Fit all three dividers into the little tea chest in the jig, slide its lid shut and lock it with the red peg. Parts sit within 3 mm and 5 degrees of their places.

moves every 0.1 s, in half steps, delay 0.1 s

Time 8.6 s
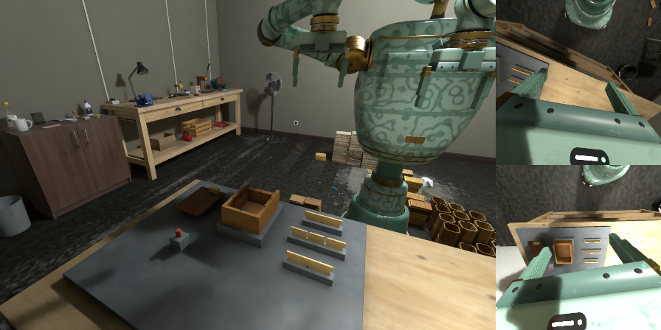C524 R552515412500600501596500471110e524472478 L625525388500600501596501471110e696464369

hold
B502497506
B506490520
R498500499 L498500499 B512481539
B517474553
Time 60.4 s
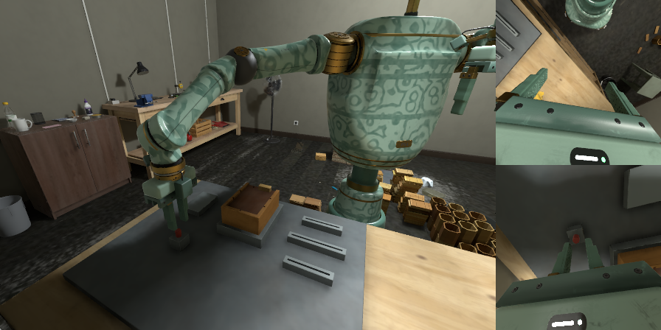C524 R460587357500600500548500588027e497500411 L630525371499600501599501515110e702464385

hold
hold
hold
hold
R497520497
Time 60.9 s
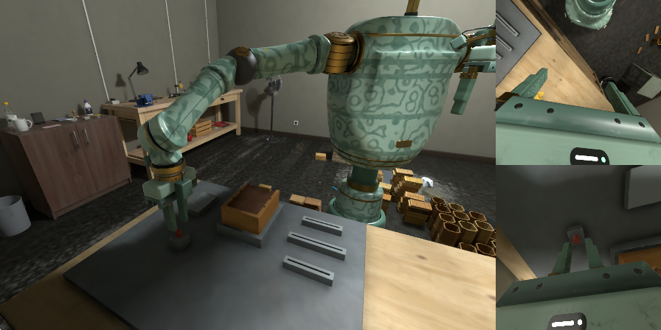C524 R460587357500600500548500588027e498501410 L630525371499600501599501515110e702464385

R494540495
R495542496e521524465
R498530499e513516477
R500512500
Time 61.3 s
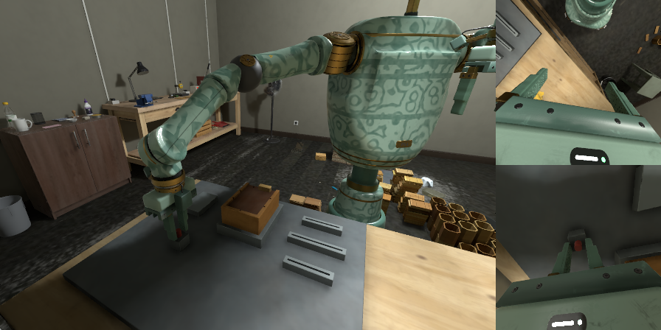C524 R459594356500600500548500588027e500505405 L630525371499600501599501515110e702464385

R500504503
R500502500
R500502500500500500473
hold
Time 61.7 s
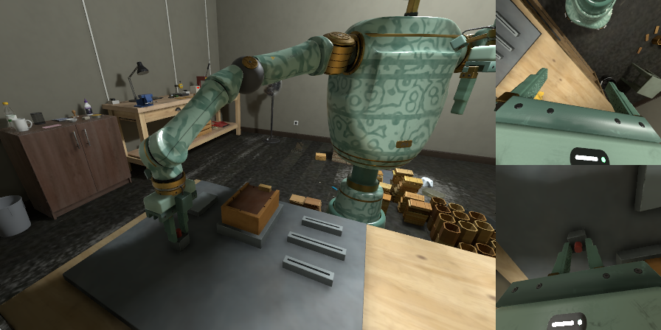C524 R459595356500600500548500588027e501506404 L630525371499600501599501515110e702464385

hold
hold
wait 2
R500480500
R500458500
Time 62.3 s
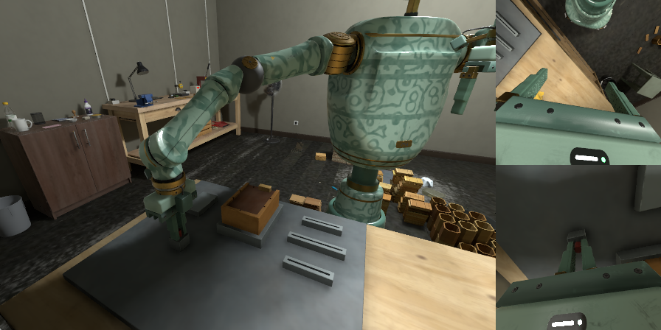C524 R459595356500600500548500588013e501506404 L630525371499600501599501515110e702464385

R499432502
R505420507
R528418526501500498500
R555426547
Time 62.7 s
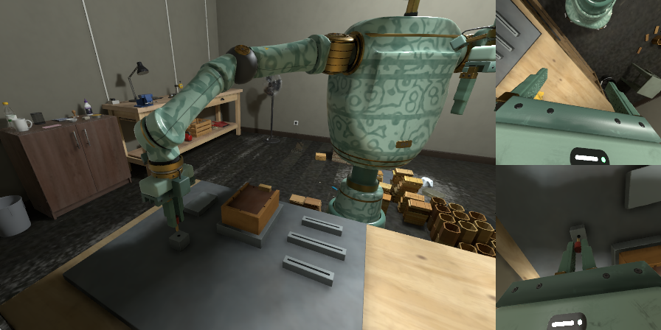C524 R459583356500600500548500588012e497499411 L630525371499600501599501515110e702464385

R575448563
R586470572
R592488574501500498500
R593498576503500500500
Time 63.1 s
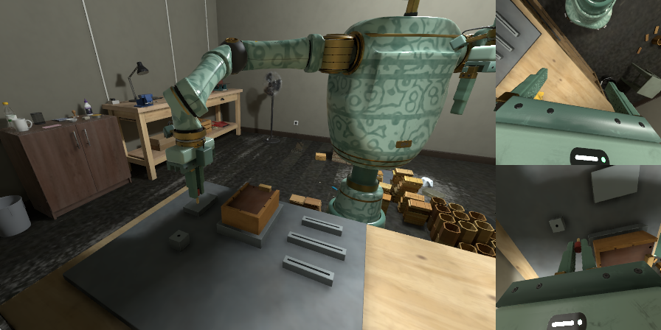C524 R473572368500600499548501588012e492493434 L630525371499600501599501515110e702464385

R593500576e504492581
R592500574
R590502573
R584506568
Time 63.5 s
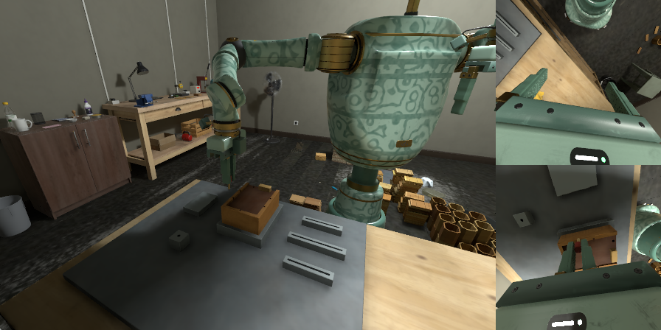C524 R492571383499600500548501588012e492491451 L630525371499600501599501515110e702464385

R562516550e508496535
R539528532
R519522515
hold
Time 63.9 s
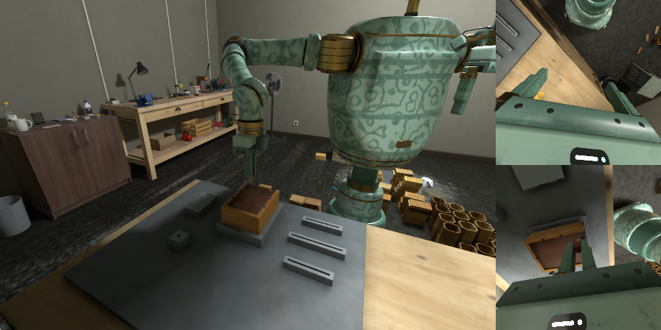C524 R505574393500600500548500588012e494490458 L630525371499600501599501515110e702464385

R500500503
hold
R502502501
R504506501
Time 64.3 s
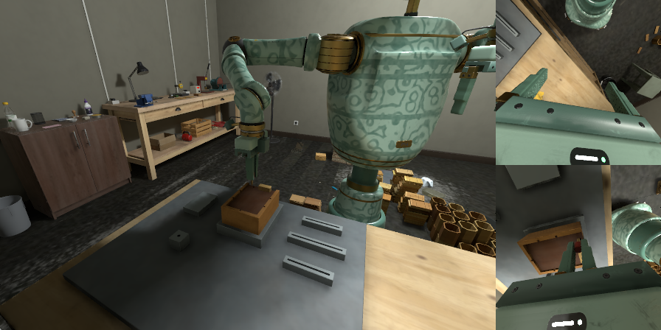C524 R506575394500600500548500588012e494490458 L630525371499600501599501515110e702464385

R507512501500498500500
R507514501
R503512500
R500508500
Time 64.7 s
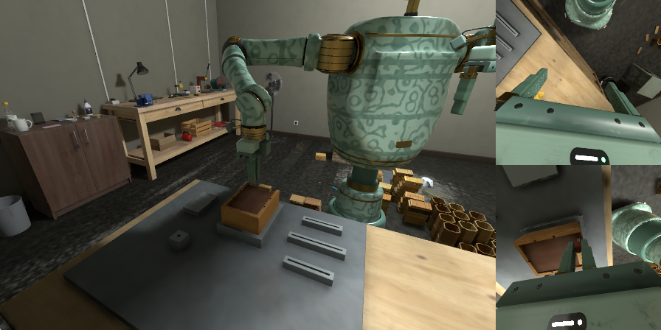C524 R507578394500600500547500588012e494490457 L630525371499600501599501515110e702464385

hold
hold
hold
R502504501
R500510500
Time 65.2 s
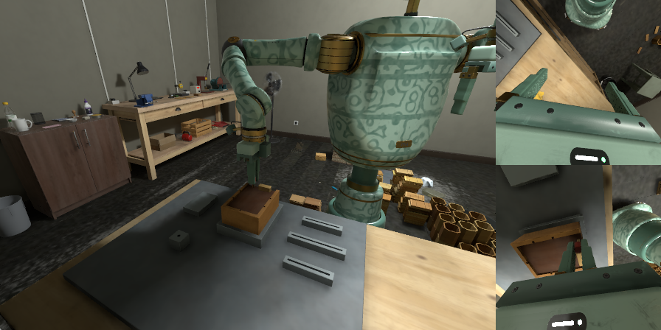C524 R507579394501600500547500588012e494490457 L630525371499600501599501515110e702464385

R500516500
R500520500
R500520500
R500514500500500500516
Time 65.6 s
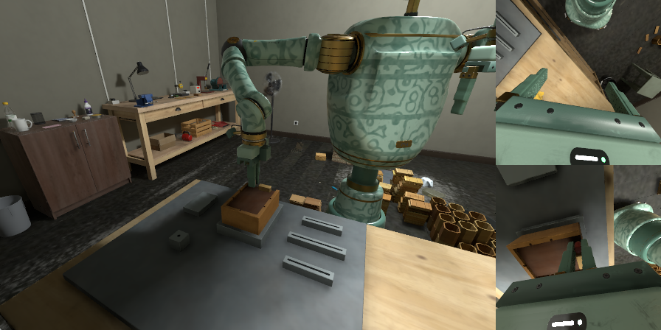C524 R507582394501600500547499588012e493491455 L630525371499600501599501515110e702464385

hold
hold
hold
hold
hold
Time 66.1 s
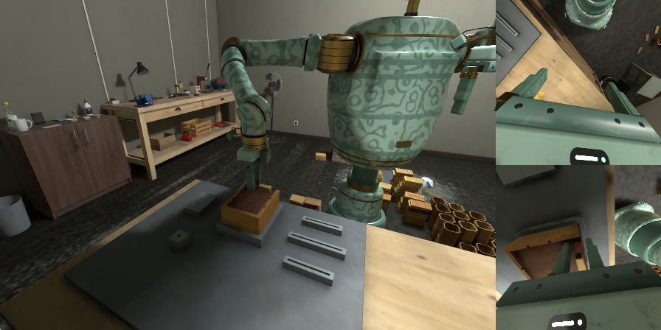C524 R507583394501600500547500588028e493491454 L630525371499600501599501515110e702464385

R500482500e503504513
R499460502
R502440504
R505428509500500500532
